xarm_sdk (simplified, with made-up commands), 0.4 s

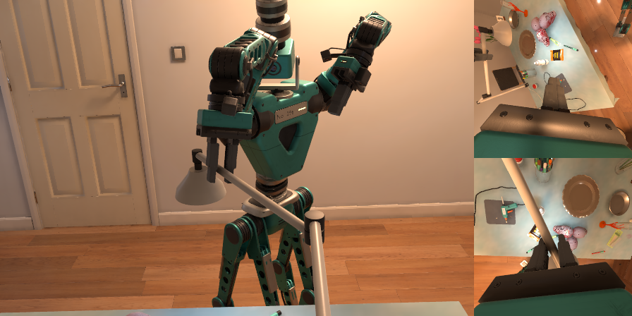R 414 -577 1277, 11 -28 -95, -47 -86 20, 23. L 378 -160 1305, -3 -60 -80, 2 80 -60, 0. Camera 1041 -1104 1633, -69 63 -37, 69 72 -5
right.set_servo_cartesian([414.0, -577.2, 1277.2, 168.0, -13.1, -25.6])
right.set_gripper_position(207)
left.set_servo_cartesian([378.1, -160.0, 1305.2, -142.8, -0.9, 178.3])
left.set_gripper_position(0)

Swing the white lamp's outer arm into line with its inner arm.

right.set_servo_cartesian([418.7, -530.6, 1277.0, 170.5, -15.5, -47.1])
right.set_gripper_position(4)
left.set_servo_cartesian([397.1, -195.1, 1276.2, -133.1, -0.9, 177.6])
left.set_gripper_position(4)
